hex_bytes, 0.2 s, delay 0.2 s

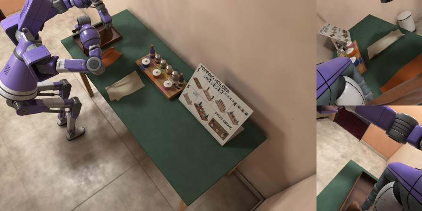R -541 1180 1286, 0 100 1, -61 -1 79, 0, tips 15 27 124, 19 40 122, 6 45 63, -10 44 55. L -380 1190 1381, 1 100 -1, -61 1 79, 1, tips 15 -27 124, 18 -41 122, 6 -45 63, -10 -43 56. Base. Camera 1367, -1 85 52, 100 1 0

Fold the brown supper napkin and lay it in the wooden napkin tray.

800800800800800800FFF800800800800800800800800800800800800800800800800800800FFF800800800800800800800800800800800800800800800
